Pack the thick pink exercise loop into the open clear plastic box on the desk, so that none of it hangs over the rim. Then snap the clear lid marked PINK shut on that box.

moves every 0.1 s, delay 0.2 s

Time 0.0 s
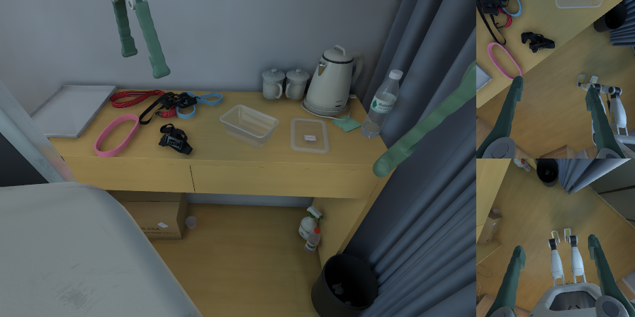C544 R552549284500600500568500427124e586468218 L452556378500600500568500427124e401468325

hold
L495506503501498499500
L486516509504495498500
L477526515506492497500
L470534519507489496500e468523497
L467538521508488496500e469521493
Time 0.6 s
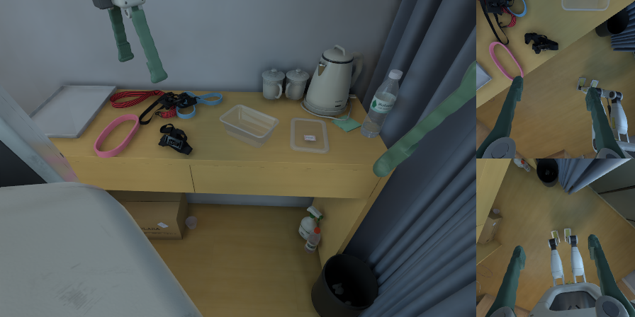C544 R552549284500600501568500427124e585468218 L448561381502600504572501430124e397471326

L467538521509488496500e468526493
L467538521510487496500e468530494
L467538521510487496500e471529493
L466538522509488496500e475525492
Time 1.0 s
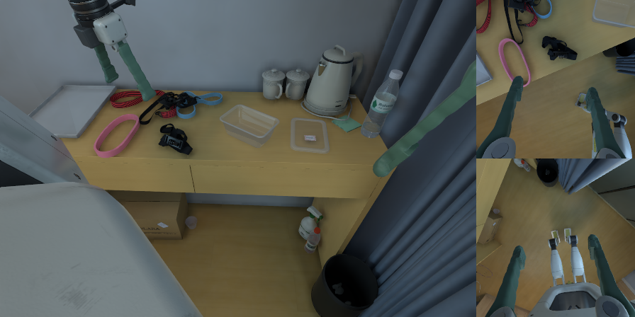C544 R552549284500600501568500427124e585468218 L434578390507598516583503445124e383482324

L466538522509488496500
L466537522509487496500
L466537521509487496500
L465537521510487496500
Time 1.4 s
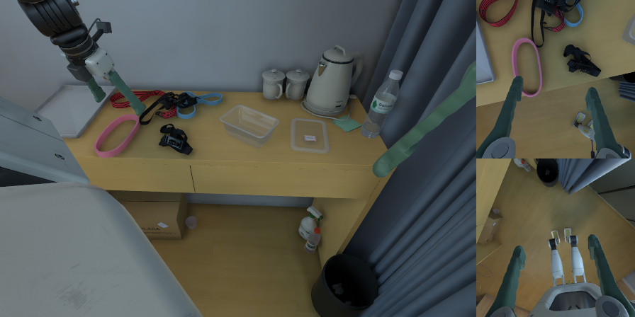C544 R552549284500600501568500427124e586468218 L420595399509595530592504462124e372494321

L464538522510487496500
L468534520509488497500
L474527516507491497500
L483516510505494498500
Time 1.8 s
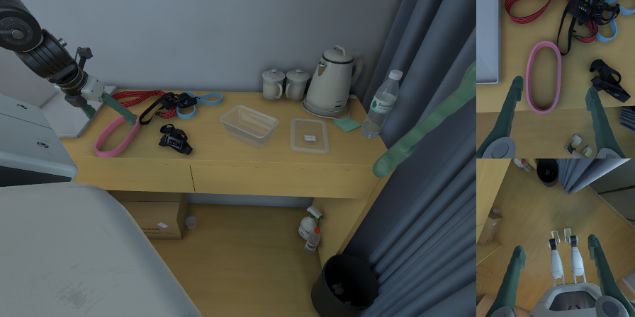C544 R552549284500600501568500427124e586468218 L405612409507589544598501481124e366503319

L492506504
hold
hold
L500501500
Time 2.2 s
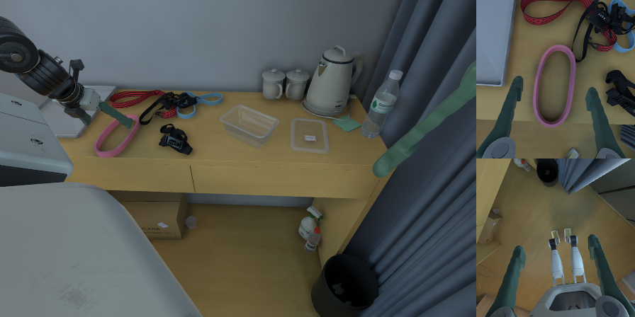C544 R552549284500600501568500427124e586468218 L399618412506587550599500488124e364507320

L501507504
L501514508
L501517509
L502518510
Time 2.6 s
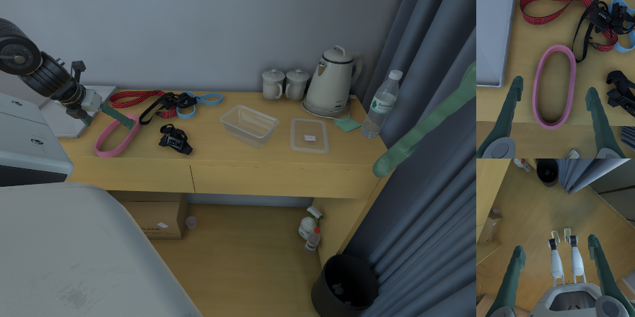C544 R552549284500600501568500427124e586468218 L399620414506587550599500488124e364508321

L502517510500501500500
L501516508500501500460
L500509505500500500460
L500503502500500500460
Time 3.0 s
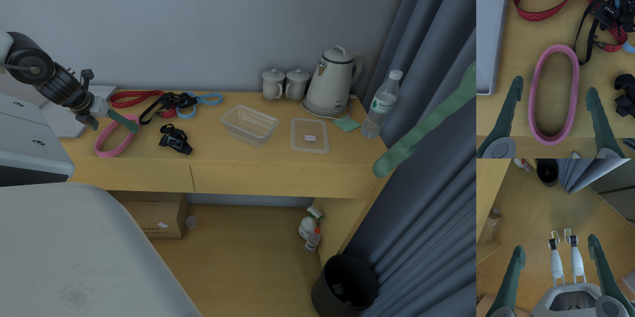C544 R552549284500600501568500427124e586468218 L400628418507587549599500487124e366513326

hold
L500500499500500500460
L500499500500500500460
L500500500500500500490
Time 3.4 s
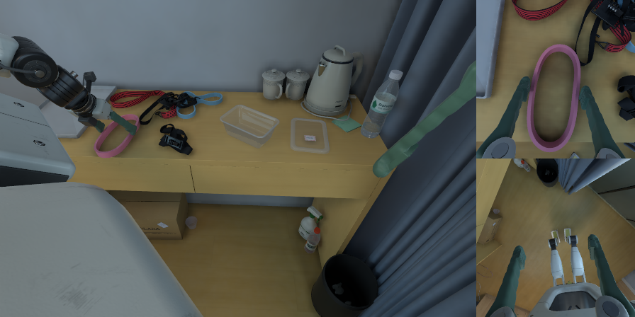C544 R552549284500600501568500427124e586468218 L400629419507587549599500487093e367514328

L500500500500500500490
L500500500500500500490
L500500500500500500490
L500500500500500500490
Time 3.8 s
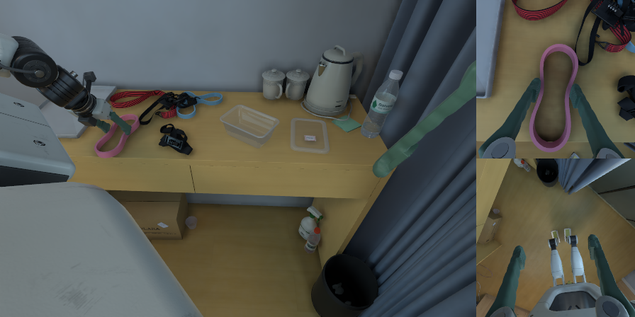C544 R552549284500600500568500427124e586468218 L400629418507587549599500487063e367514328

L500500500500500500490
L500500500500500500490
L500500500500500500490
L500500500500500500490
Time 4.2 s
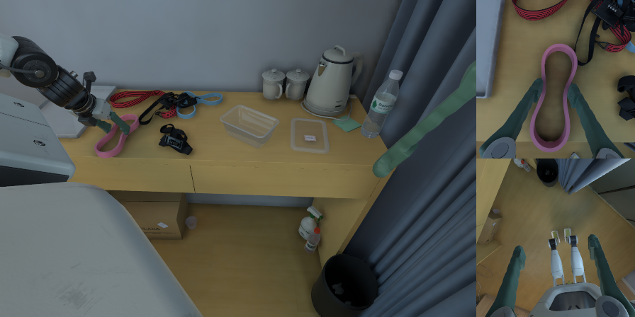C544 R552549284500600500568500427124e586468218 L400629418507587549599500487046e367514328

L500500500500500500490
L500500500500500500490
L500500500500500500490
L500499500500500500490
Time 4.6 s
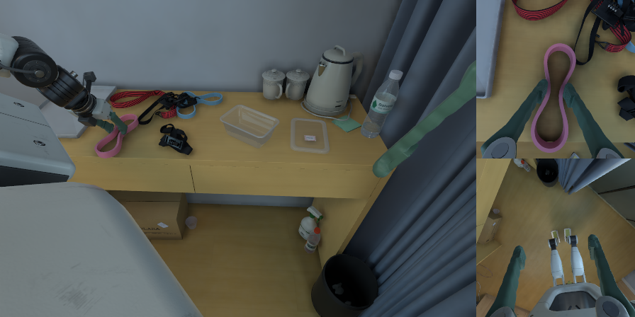C544 R552549284500600500568500427124e586468218 L400629419507587549599500487033e367514328

L500499500500500500490
L500500500500500500490
L500500500500500500490
L500500500500500500490
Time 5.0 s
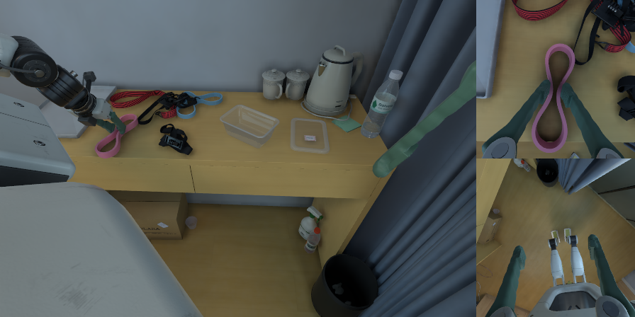C544 R552549284500600500568500427124e586468218 L400629419507587549599500487023e367514328

L500500500500500500495
hold
L500500500500500500495
L501498500500500500504
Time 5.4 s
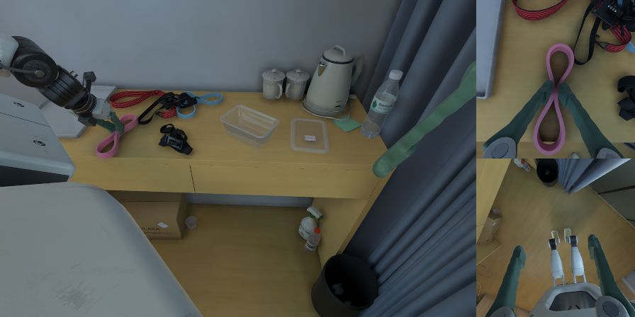C544 R552549284500600500568500427124e586468218 L400629419507587549599500487013e367514328

L504488499
L508477499
L512467499
L517461499501502500500
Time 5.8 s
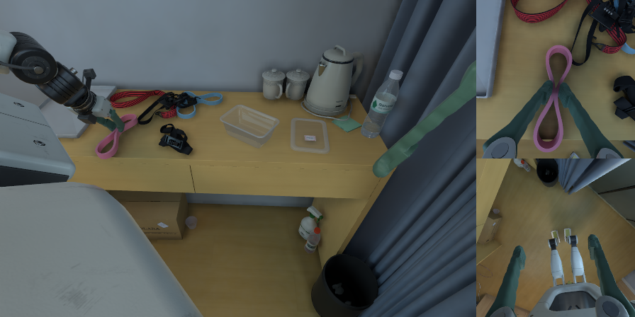C544 R552549284500600500568500427124e586468218 L401626418507587549599500487013e367513327

L524463499503508500500
L532469500506513499500
L540475501508520498500e495499490
L547479501510525498500e494504492
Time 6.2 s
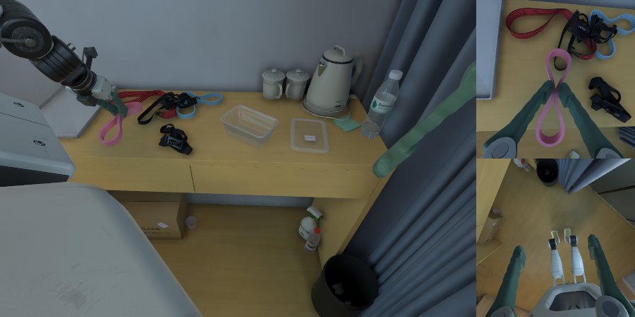C544 R552549284500600500568500427124e585468218 L410610418511585552598500480013e366508323

L551483501510528498500
L552486500509529498500
L553490500507529499500
L553493500505529501500
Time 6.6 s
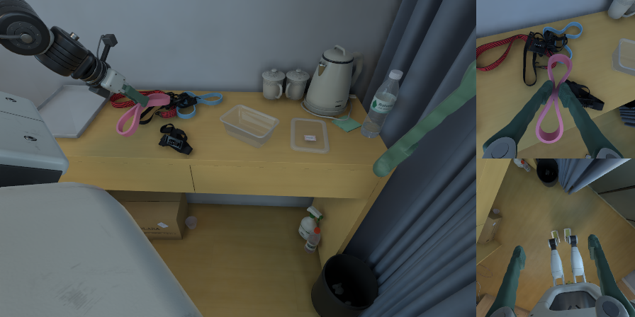C544 R552549284500600500568500427124e586468218 L431601419532577555584504446013e364508321

L553498499502530502500
L552501498500530503500
L548503499499528504500
L544503499498526505500
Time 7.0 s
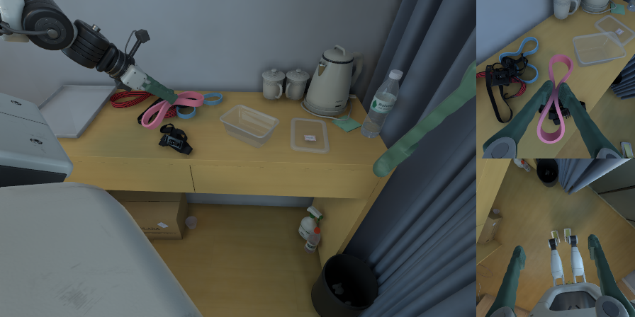C544 R552549284500600501568500427124e585468218 L454599418553575540552509415013e368514329

L538503499498522505500
L529502499499517504500
L523502499499514503500
L521502498499513503500e533544525
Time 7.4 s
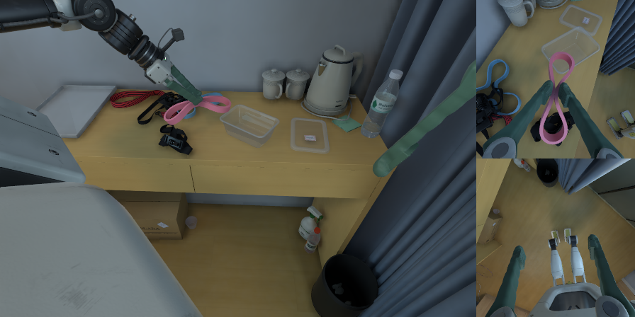C544 R552549284500600501568500427124e585468218 L472600418558579517518509402013e378528345

L522502498499513503500e538535524
L520501499499512502500e536521521
L517501498499511502500
L515501498500509502500e525502513
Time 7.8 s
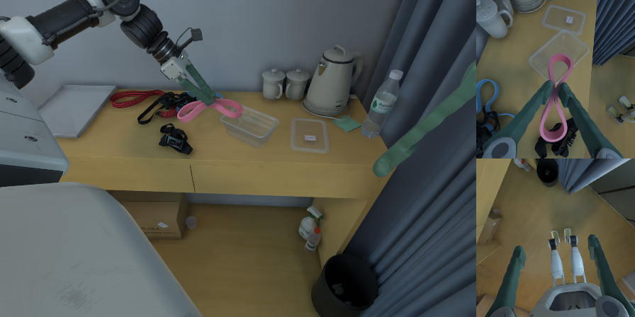C544 R552549284500600501568500427124e586468218 L482601418558581505498507400013e392546356

L514501498500508502500e521493512
L514500499500508502500e519487510
L514501500500509502500e521487509
L514501500500509502500e522486509
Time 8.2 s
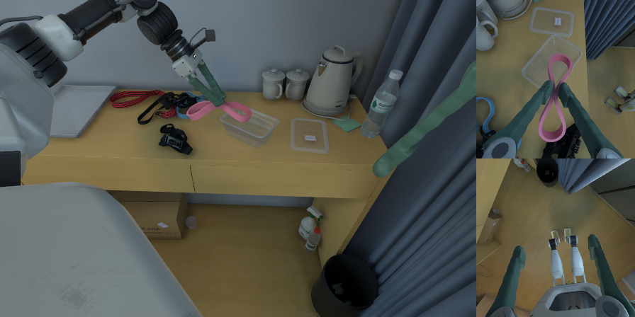C544 R552549284500600500568500427124e586468218 L489601417556583496484506401013e404547362

L515501499499510502500e526482509
L518501499499511502500e533481511
L520501499499512503500e537480510
Re500500500 L520502499500512503500e541479508
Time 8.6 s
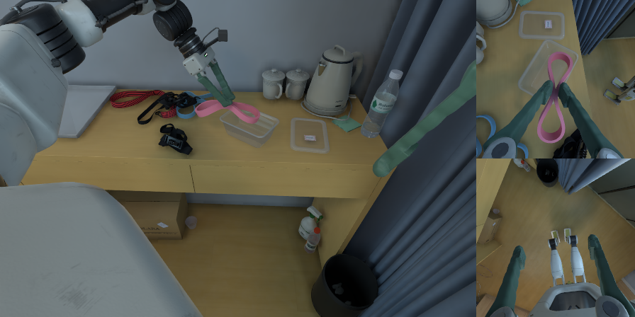C544 R552549284500600500568500427124e586468218 L496602417553584487470505405013e414541366

L519499500500512503500e547477507
L518500499500511503500e547480504
L514504498499509502500e543487502
L513502500499508502500e543486499
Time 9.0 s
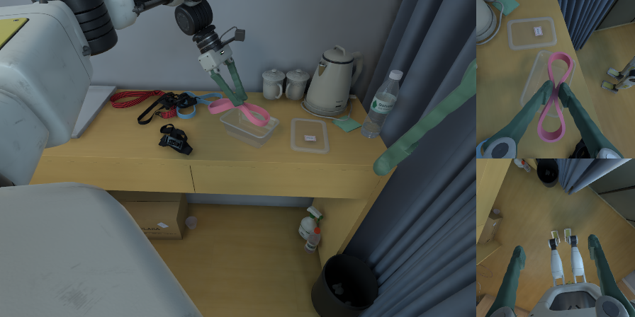C544 R552549284500600500568500427124e585467218 L504603417547586478454502411012e432532370

L512502500500508502500e545490497
L511500499500508502500e549494495
L508499500500505501500e536497495
hold
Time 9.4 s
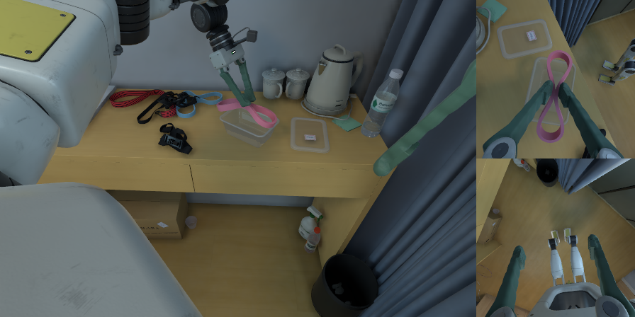C544 R552549284500600500568500427124e585468218 L510603417542586472443500418012e451526370

hold
L498501500
hold
L500500499500501500500
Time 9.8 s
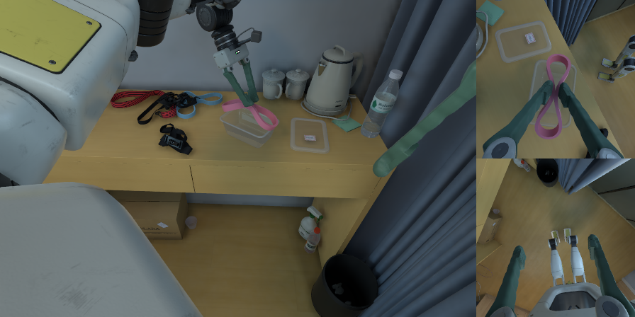C544 R552549284500600500568500427124e586468218 L511603417540587471441500419012e460526369

L500500499
hold
hold
hold
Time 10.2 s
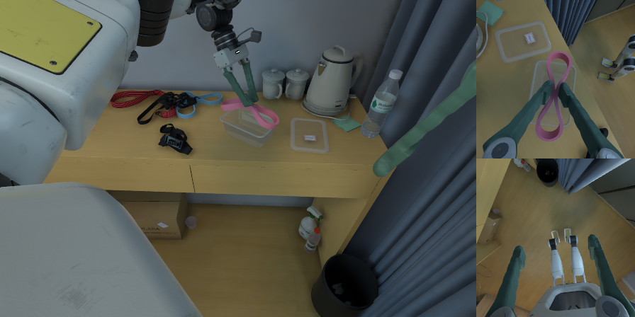C544 R552549284500600500568500427124e585468218 L511603417540587470441500419012e460526369

hold
hold
hold
hold
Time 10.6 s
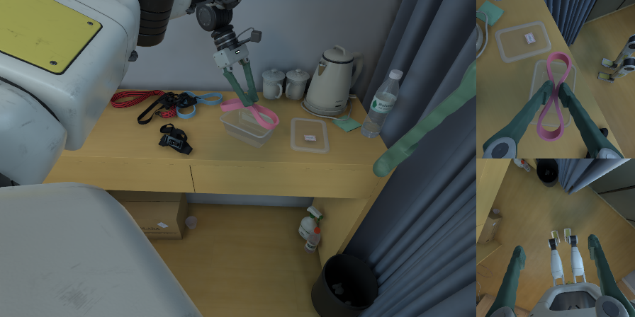C544 R552549284500600500568500427124e585468218 L511603417540587470441500419012e460526369

hold
hold
hold
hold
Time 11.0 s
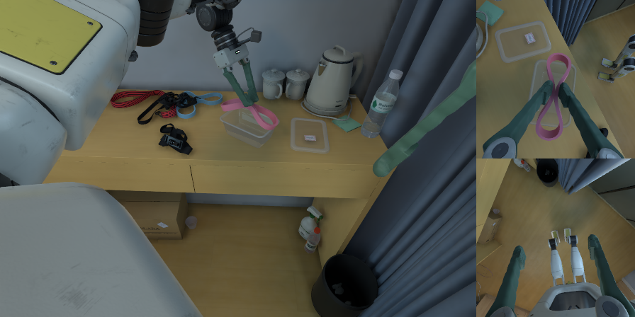C544 R552549284500600500568500427124e585468218 L511603417540587470441500419012e460526369

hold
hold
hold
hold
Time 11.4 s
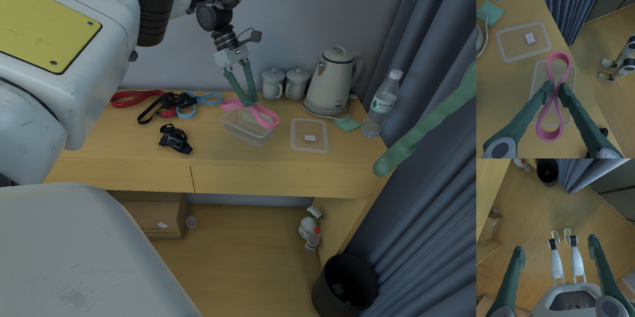C544 R552549284500600500568500427124e585468218 L511603417540587470441500419012e460526369

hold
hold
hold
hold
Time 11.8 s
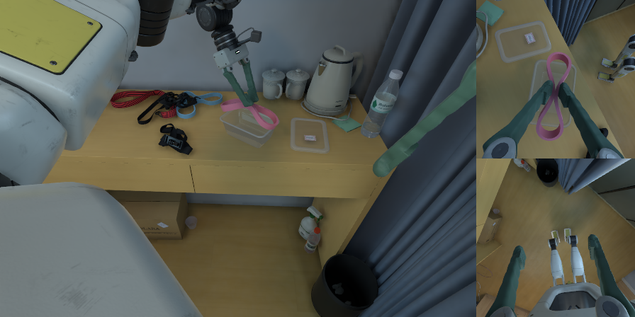C544 R552549284500600500568500427124e585468218 L511603417540587470441500419012e460526369

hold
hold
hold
L501512500e495505502
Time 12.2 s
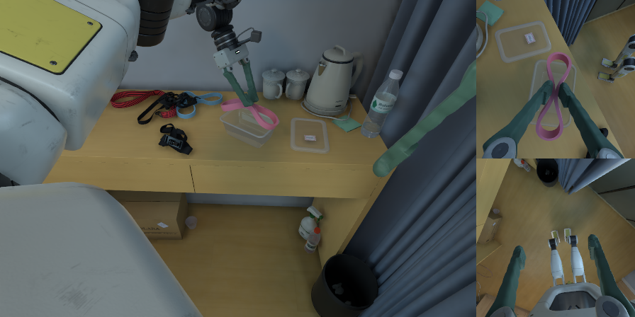C544 R552549284500600500568500427124e585468218 L511603417540587470441500419012e460526369

L502524500e491510503
L502528500e489512503
L502526501e490511503
L500525500e491511502
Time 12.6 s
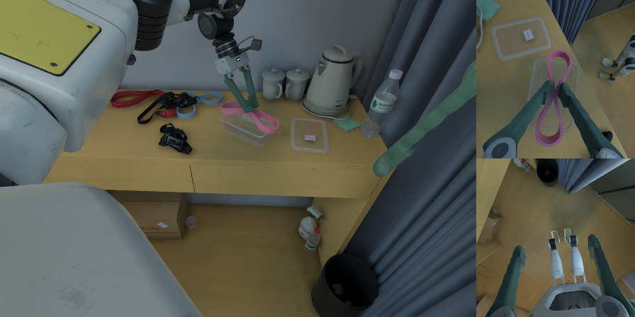C544 R552549284500600501568500427124e585468218 L512609417540587470441500419012e458528370

L500524500e492510502
L500524500e496512501
L500525500e500514501
L500521501500499500500e501513499
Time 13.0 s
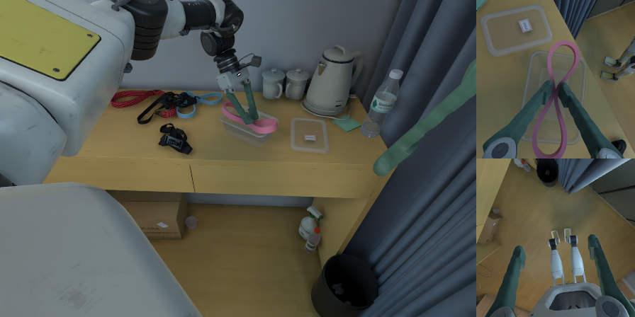C544 R552549284500600501568500427124e585467218 L512620417540587470441499420012e455532370

L500516501500499500536e500509500
L500508500e499505499
Le500502500
L500500501
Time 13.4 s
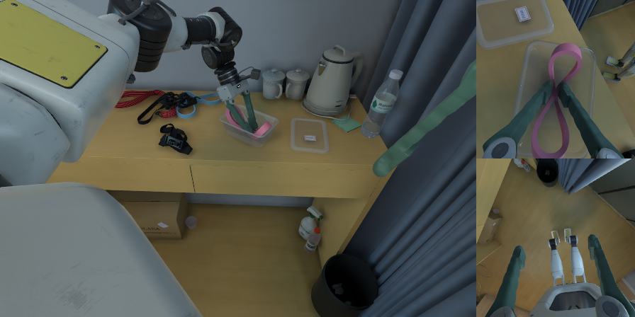C544 R552549284500600500568500427124e585467218 L512629417540586470442499419014e455538370

hold
hold
L500496500
L500476499
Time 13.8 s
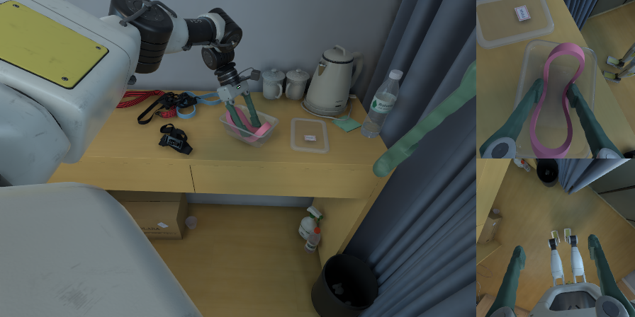C544 R552549284500600500568500427124e585468218 L512629417540587470442500419049e456539371

L500456500
L500452500
L500462498
L500480499
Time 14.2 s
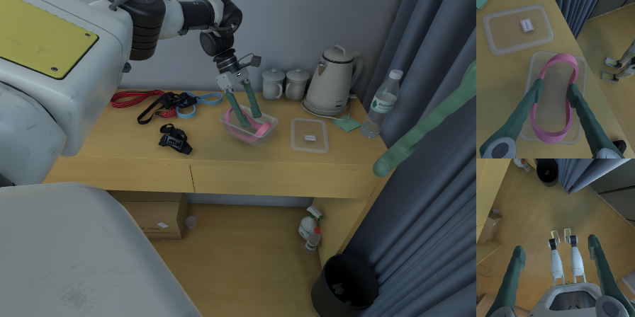C544 R552549284500600500568500427124e586468218 L512616417541587471442500419049e454532370

L500494500
hold
hold
L499501500500488505540e478499502
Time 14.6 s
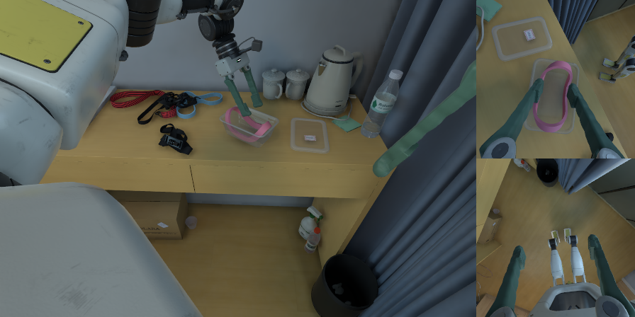C544 R552549284500600500568500427124e585468218 L512609417540587471442500419049e454526370

L499502500499476509540
L498500502499470511540e467501500
L498501502498467512540
L500500502498465513540
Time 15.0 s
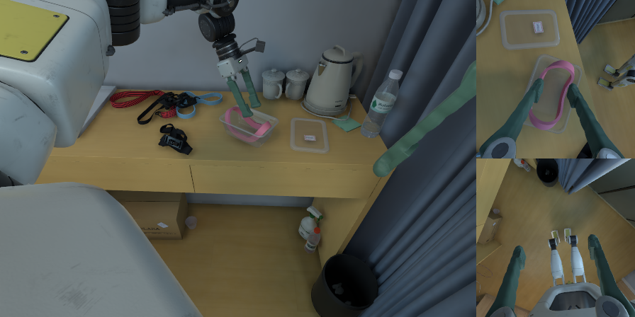C544 R552549284500600501568500427124e586468218 L512609417538590479463494407052e446526371

L499501502498465513540
L498501501498465513540e506491499
L497501500498464513500e515481496
Re500500500 L497501500498463514500e526479496
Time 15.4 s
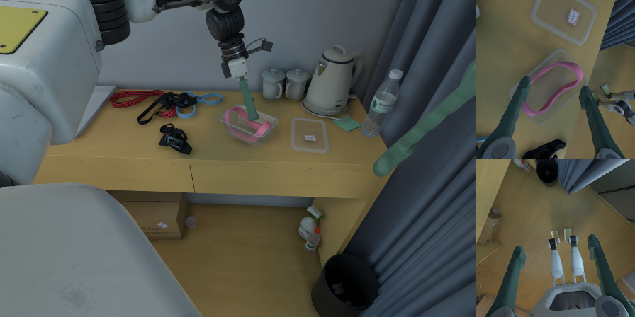C544 R552549284500600500568500427124e585468218 L511609418527596494516489402106e440527371

L496501500497462515500e536481495
L499501501498466513500e538489495
L497508500499475510500
L498510501499486506500e518501498
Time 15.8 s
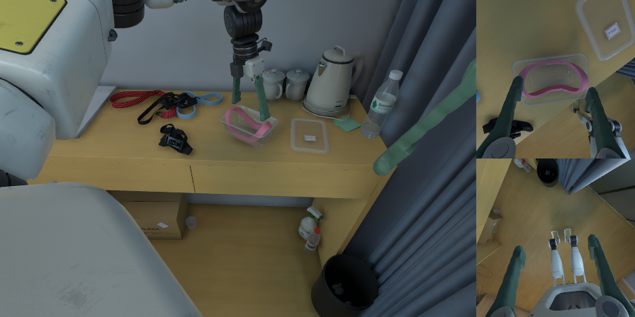C544 R552549284500600501568500427124e585467218 L510610418507600500567495426124e451518369

L498514501e510502499
L500516500500499500500e501505501
L500518499
L500518500500500500493
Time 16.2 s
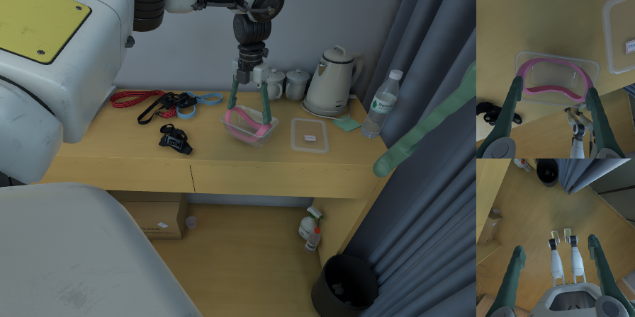C544 R552549284500600500568500427124e585467218 L509615418500600500580500440124e460519368

L500519500
L500521500
L500521501
L500513501
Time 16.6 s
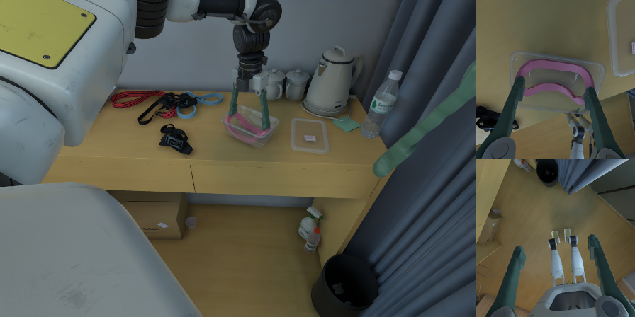C544 R552549284500600501568500427124e586468219 L509621418500600499580499440116e460522369

L499509500500500500505
hold
hold
hold
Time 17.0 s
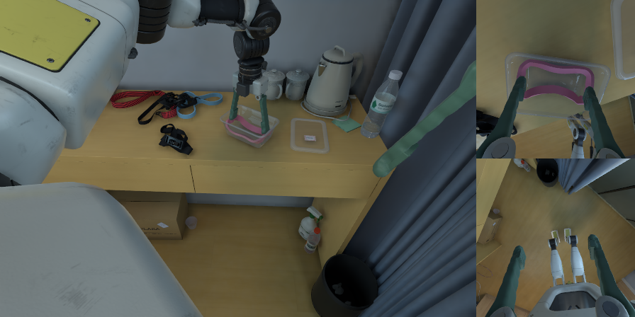C544 R552549284500600501568500427124e586468219 L510624419501600500580500440115e460524369

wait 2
L499504500500501501495
L499499500500501501490
L500485500500500500500
L501470500
